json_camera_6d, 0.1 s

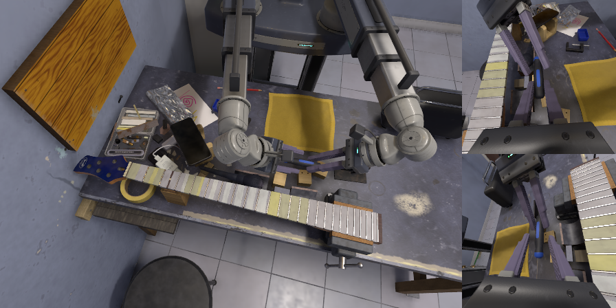R 175 19 717, 73 15 67, -23 97 4, 40. L 218 27 723, -70 20 69, 22 -85 47, 21. Camera 797, 0 -48 -88
{"right": {"position": [0.175, 0.019, 0.717], "rotation": [0.644, 0.180, -0.744, -0.229, 0.973, 0.038], "gripper": 0.040}, "left": {"position": [0.218, 0.027, 0.723], "rotation": [-0.682, -0.480, -0.552, 0.220, -0.854, 0.471], "gripper": 0.021}}

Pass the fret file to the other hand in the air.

{"right": {"position": [0.171, 0.019, 0.717], "rotation": [0.641, 0.169, -0.749, -0.232, 0.972, 0.020], "gripper": 0.080}, "left": {"position": [0.218, 0.027, 0.722], "rotation": [-0.680, -0.481, -0.553, 0.221, -0.854, 0.472], "gripper": 0.000}}
